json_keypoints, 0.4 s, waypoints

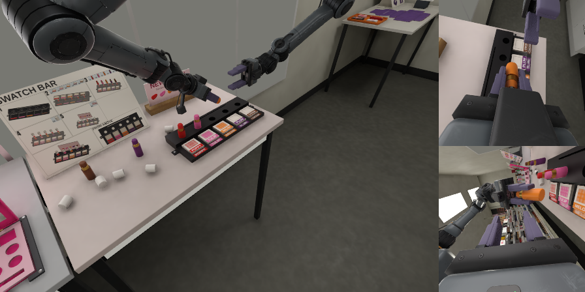R 219 40 206, 0 100 0, 0 0 -100, 46. L 246 123 157, 1 -75 -67, -100 -1 0, 26. Base. Camera -345 612 598, 56 -49 -67, -68 -73 -4
{"right": {"points": [219.1, -80.0, 206.1, 219.0, 40.1, 239.0, 219.1, 40.0, 172.7]}, "left": {"points": [244.7, 212.3, 236.6, 222.6, 122.6, 156.5, 268.9, 123.1, 156.6]}, "base": [0.0, 0.0, 0.000]}

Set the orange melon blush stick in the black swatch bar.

{"right": {"points": [219.1, -80.1, 206.1, 219.0, 39.9, 238.9, 219.1, 39.8, 172.6]}, "left": {"points": [265.8, 146.0, 240.9, 255.2, 111.4, 126.0, 275.7, 111.7, 125.9]}, "base": [-0.1, 0.0, 0.000]}
